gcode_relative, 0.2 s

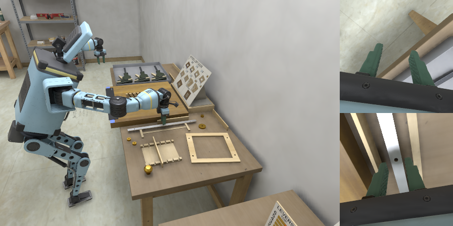R 621 -464 849, 1 0 -100, -27 -96 -1, 30. L 551 652 915, 1 0 -100, 96 27 1, 46. Base. Camera -17 -1516 1712, 46 70 -54, 85 -53 4

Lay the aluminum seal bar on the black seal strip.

T1 G91 G1 X-0.1 Y0.1 Z-14.9
